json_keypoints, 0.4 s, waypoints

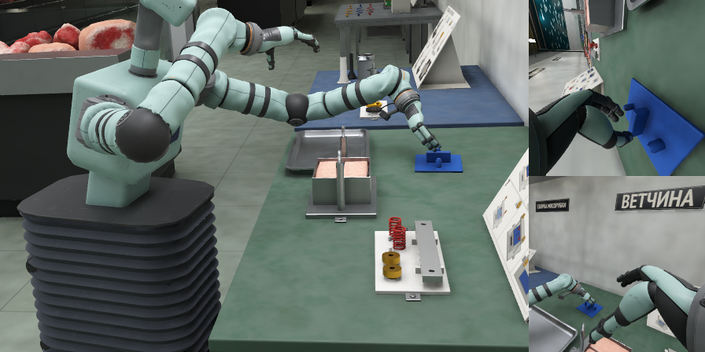R 476 -46 332, 11 73 -67, 90 21 38, 81, tips 13 -10 103, 18 89 104, 3 90 105. L 743 275 54, 66 6 -75, -10 100 -1, 27, tips 13 -19 105, 20 -59 105, 5 -59 105. Base. Camera 891 -1467 558, -31 90 -31, 95 31 -6
{"right": {"points": [463.0, -133.7, 411.9, 431.1, -56.3, 312.3, 521.5, -34.8, 350.9], "thumb": [12.6, -10.3, 103.3], "index": [17.8, 89.0, 104.3], "middle": [3.4, 89.6, 105.3]}, "left": {"points": [663.9, 267.6, 144.3, 740.5, 298.3, 54.0, 745.1, 251.0, 54.3], "thumb": [12.8, -19.1, 104.5], "index": [19.7, -59.5, 105.4], "middle": [5.3, -58.9, 105.4]}, "base": [0.0, 0.0, 0.000]}

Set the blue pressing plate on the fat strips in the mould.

{"right": {"points": [463.3, -133.5, 412.0, 431.4, -56.1, 312.4, 521.7, -34.6, 350.9]}, "left": {"points": [669.6, 268.1, 116.5, 746.4, 299.0, 26.5, 750.9, 252.4, 26.6], "thumb": [12.7, -19.1, 104.5], "index": [19.7, -58.7, 105.4], "middle": [5.3, -59.0, 105.4]}}
